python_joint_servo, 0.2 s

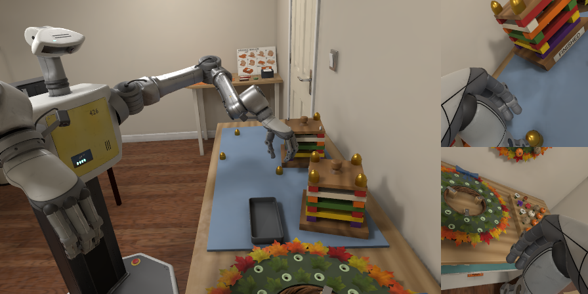R joints 94 95 -71 114 -96 76 -127, 544 -341 260, 0 0 -100, 98 -17 0, 30, tips 15 28 134, 25 73 135, 7 74 135, -11 74 132. L joints 71 83 -81 118 57 -50 61, 655 358 81, 0 0 -100, -100 9 0, 36, tips 14 -25 134, 25 -77 135, 7 -77 136, -12 -77 132. Torso joints 651. Base. Camera 928 -536 558, -46 79 -42, 88 47 -8
right.servo_j([1.634, 1.652, -1.246, 1.992, -1.674, 1.319, -2.209])
right.gripper.move(0.030)
right.move_thumb(0.015, 0.028, 0.134)
right.move_index(0.025, 0.073, 0.135)
right.move_middle(0.007, 0.074, 0.135)
right.move_ring(-0.011, 0.074, 0.132)
left.servo_j([1.236, 1.454, -1.409, 2.053, 0.990, -0.866, 1.064])
left.gripper.move(0.036)
left.move_thumb(0.014, -0.025, 0.134)
left.move_index(0.025, -0.077, 0.135)
left.move_middle(0.007, -0.077, 0.136)
left.move_ring(-0.012, -0.077, 0.132)
torso.move(0.651)
base.move(0.000, 0.000, 0.000)

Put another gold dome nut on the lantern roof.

left.servo_j([1.227, 1.450, -1.410, 2.050, 0.980, -0.862, 1.069])
left.move_thumb(0.014, -0.024, 0.134)
left.move_ring(-0.012, -0.077, 0.131)
